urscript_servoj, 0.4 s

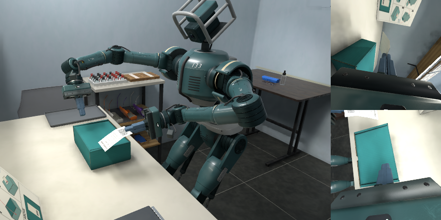R joints 99 26 -101 60 -49 70 -63, 596 -82 955, -1 57 -82, 100 0 -1, 0. L joints 94 54 -119 136 -14 -70 18, 495 154 952, 96 -19 -18, 18 -2 98, 0. Torso joints 319. Base. Camera 848 943 1374, -50 -78 -37, -85 53 3
servoj([1.7270, 0.4500, -1.7705, 1.0397, -0.8466, 1.2289, -1.1057]) # right
rq_move(255) # right
servoj([1.6321, 0.9485, -2.0790, 2.3652, -0.2413, -1.2248, 0.3150]) # left
rq_move(254) # left
set_torso([0.319])
set_base([0.000, 0.000, 0.0000])

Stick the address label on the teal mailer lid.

servoj([1.7289, 0.4502, -1.7696, 1.0395, -0.8456, 1.2309, -1.1050]) # right
servoj([1.5688, 0.5351, -1.9657, 2.2410, -0.0922, -1.4950, 0.3107]) # left
rq_move(255) # left
set_torso([0.317])
set_base([0.000, 0.000, -0.0003])
